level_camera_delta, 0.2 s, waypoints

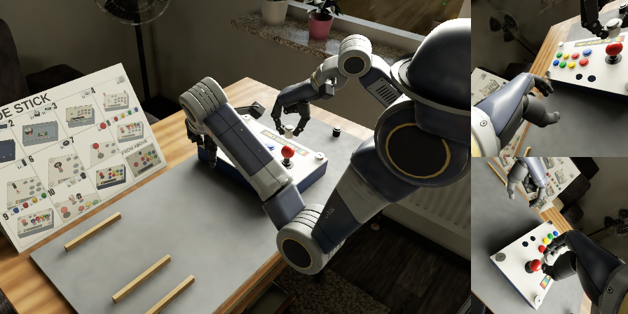R 140 541 796, 0 100 0, -91 0 41, 17, tips 15 29 124, 24 61 126, 6 61 125, -10 42 56, -22 42 51. L -45 563 723, 0 100 1, 9 1 -100, 45, tips 15 -16 124, 24 -77 125, 6 -77 125, -10 -40 65, -22 -39 59. Base. Camera 715, 1 62 78, 100 -2 0

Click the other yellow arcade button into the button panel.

R456505487500499500485t501507498i499494498m500497499r500500500l500500500 L479493452499490499499t500500500i500500500m500500500r500500500l500500500 B500500500
